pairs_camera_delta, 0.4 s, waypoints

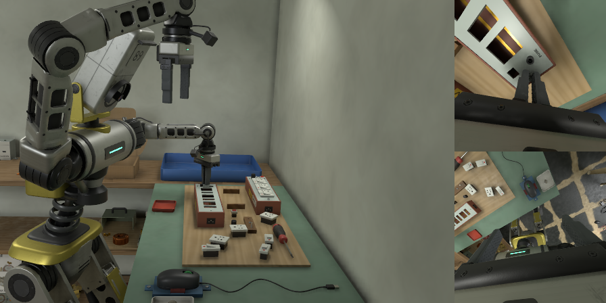R -119 -131 1022, -5 98 22, -22 20 -95, 110. L -87 123 1790, -5 98 22, -68 -19 71, 8. Base. Camera 1390, 5 -98 -22

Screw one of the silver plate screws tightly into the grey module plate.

R: position x=+0 y=+0 z=+0 | L: position x=+0 y=+0 z=+0 rotation rx=-2.6 ry=+53.6 rz=+11.9 grip=-8 | base forward=+0 left=+0 turn_left=+0.0
